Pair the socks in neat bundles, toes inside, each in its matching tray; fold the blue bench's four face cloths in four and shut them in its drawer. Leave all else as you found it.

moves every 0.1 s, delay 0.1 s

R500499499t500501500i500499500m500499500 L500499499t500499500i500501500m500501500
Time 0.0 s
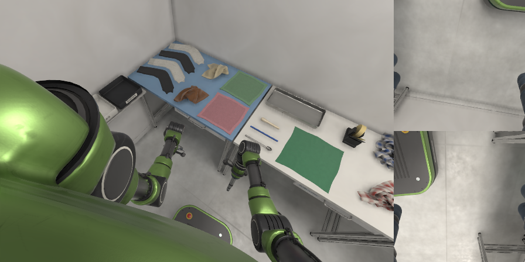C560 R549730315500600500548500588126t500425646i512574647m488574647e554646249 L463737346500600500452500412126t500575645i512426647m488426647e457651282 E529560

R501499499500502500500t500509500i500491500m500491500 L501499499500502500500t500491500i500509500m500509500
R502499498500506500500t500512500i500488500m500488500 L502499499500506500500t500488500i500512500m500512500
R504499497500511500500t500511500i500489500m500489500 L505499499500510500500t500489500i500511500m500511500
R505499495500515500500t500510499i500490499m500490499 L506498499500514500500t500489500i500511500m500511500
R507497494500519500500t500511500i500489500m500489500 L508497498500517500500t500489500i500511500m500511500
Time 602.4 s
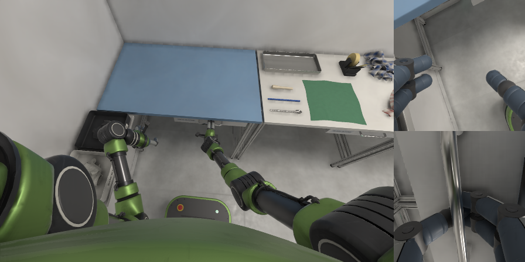C563 R520726385510518598502402518000t500503640i512501643m488499643e542645272 L439687343505583556582528450059t500539645i512462647m488462647e449650241 E506563

R500497496t500489502i500509501m500510501
R500498494t500476505i500521504m500520503
R500498494t500474505i500521504m500521504
Rt500479505i500518504
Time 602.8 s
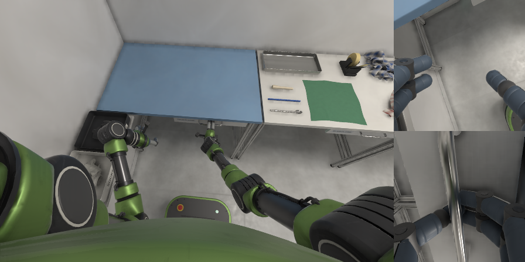C563 R520726384510518598502402518002t500490643i512510644m488509644e542646269 L439687343505583556582528450059t500539645i512462647m488462647e449650240 E506563

R500497497i500513502m500513502
Ri500510501m500510501
Ri500509501m500508501
Ri500506501m500506501
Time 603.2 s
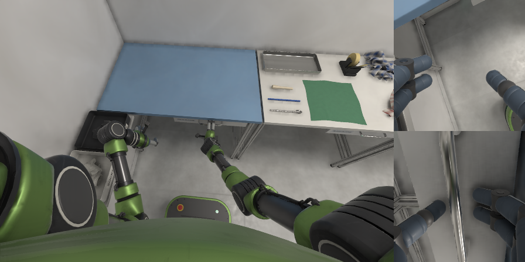C563 R520725383510518598502402518030t500476646i512524646m488523646e543646268 L439687343505583556582528450059t500539645i512462647m488462647e449650240 E506563

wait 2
Rm500503501
Ri500503502m500502501
Ri500502502
Rm500501501
Ri500501501
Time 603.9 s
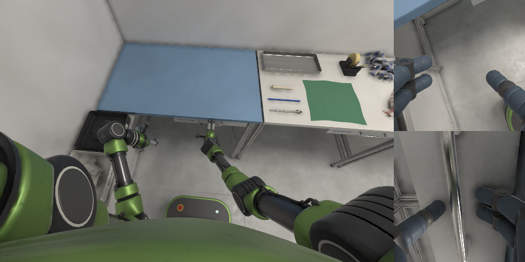C563 R520725383510517598502402517032t500476646i512525647m488526647e543646268 L439687343505583556582528450059t500539645i512462647m488462647e449650240 E506563

Rm500499500
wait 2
R499499496i500501501m500499500
R499499491i500501500m500498499
R498499484
R498499477i500499499
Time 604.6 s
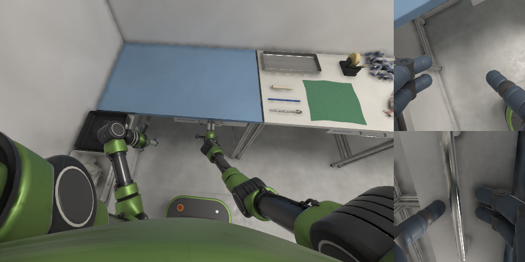C563 R520725381510517598502402517031t500476646i512525648m488524647e543647267 L439687343505583556582528450059t500539645i512462647m488462647e449650240 E506563

R498499472i500498499m500499500
R498498469
R498494464498500500500
R498488458495500500500
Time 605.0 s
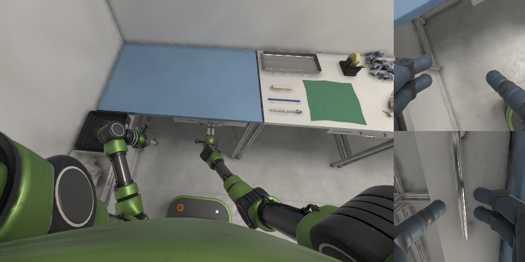C563 R519725373510518598502402518030t500476646i512524647m488523646e546649259 L439687343505583556582528450059t500539645i512462647m488462647e449650240 E506563

R499481453492500501500
R500475450491500501500
R502471453490500503500
R504468457489501504500
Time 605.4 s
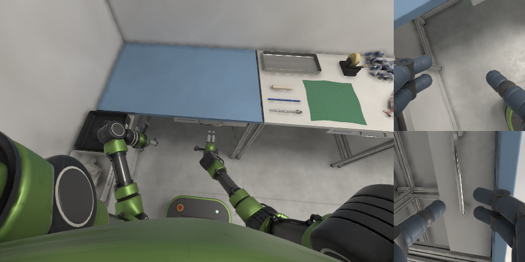C563 R518719358510527596503404526030t500476646i512523646m488523646e553651244 L439687343505583556582528450059t500539645i512462647m488462647e449650240 E506563

R506465463488501505500
R508462466487502506500
R511458469486502506500
R512458473487502506500
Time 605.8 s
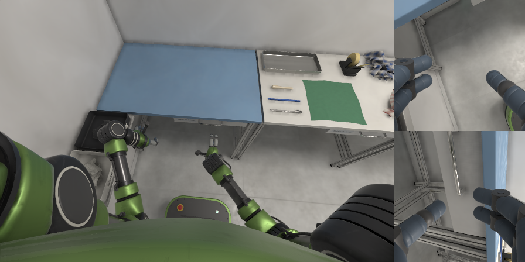C563 R520708345509541591509409540030t500476646i512523646m488523646e561650232 L439687343505583556582528450059t500539645i512462647m488462647e449650240 E506563

R509469482491501504500
R505482490
hold
hold
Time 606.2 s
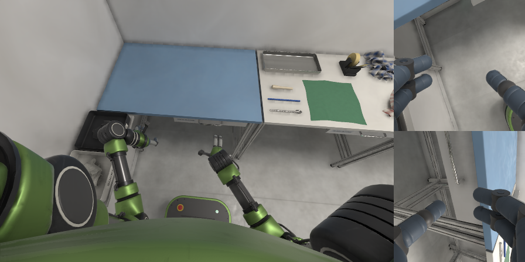C563 R523699340508550586513414549030t500476646i512523646m488523646e564649226 L439687343505583556582528450059t500539645i512462647m488462647e449650240 E506563

hold
R500500500
hold
hold
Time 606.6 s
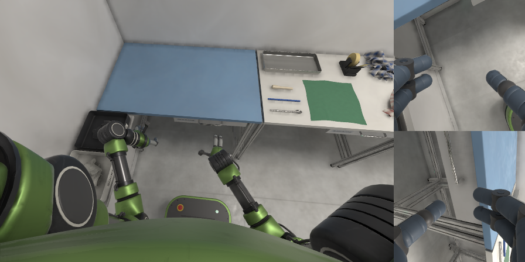C563 R523699339508550586513414549030t500476646i512523646m488523646e564649225 L439687343505583556582528450059t500539645i512462647m488462647e449650240 E506563

hold
hold
hold
hold
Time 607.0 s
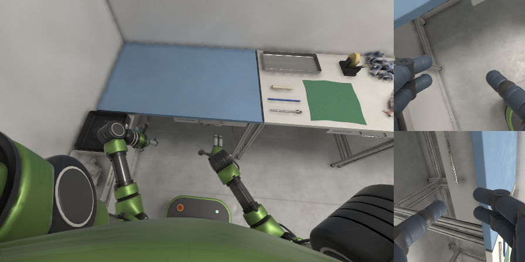C563 R523699340508550586513414549030t500476646i512523646m488523646e564649226 L439687343505583556582528450059t500539645i512462647m488462647e449650240 E506563

done
